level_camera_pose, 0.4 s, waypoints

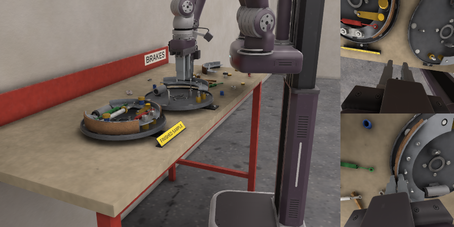R 73 332 1460, -1 100 -3, -39 -3 -92, 8. L 38 257 1155, -1 100 -1, 48 1 88, 24. Base. Camera 1269, -1 32 95, 100 2 0
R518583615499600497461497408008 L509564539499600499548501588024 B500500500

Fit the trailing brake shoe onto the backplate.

R518583614498600496461496408000
